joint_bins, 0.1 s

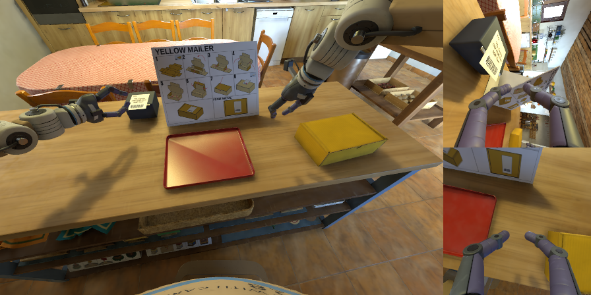R joints 123 20 -121 84 -57 16 -134, 544 -185 154, 35 13 -93, 35 -94 0, 26, tips 0 -22 146, 0 21 147. L joints 80 61 -101 78 9 12 -94, 640 357 145, 85 -49 -21, 18 -10 98, 19, tips 0 18 146, 0 -18 147. Torso joints 464. Base. Head 0 48. Camera 104 5 481, 67 0 -75, 0 -100 0

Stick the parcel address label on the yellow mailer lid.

128 128 128 128 128 128 128 53 128 128 128 128 128 128 128 128 128 128 128 128 128 39 128 128 128 128 128 128 128 128 134 127 128 128
